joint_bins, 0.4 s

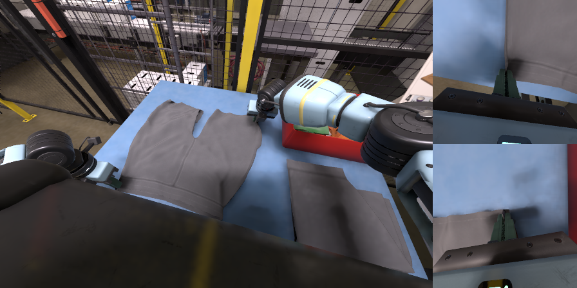R joints 115 4 -114 52 -92 52 -132, 700 -40 18, 38 8 -92, 11 -99 -4, 3. L joints -23 68 34 140 72 -85 42, 269 388 22, 2 -11 -99, 12 -99 12, 3. Torso joints 400. Base. Head 14 54. Camera 186 18 494, 56 14 -81, 25 -97 0

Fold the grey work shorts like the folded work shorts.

140 130 119 141 116 137 146 1 128 128 128 128 128 128 128 11 128 128 128 128 128 128
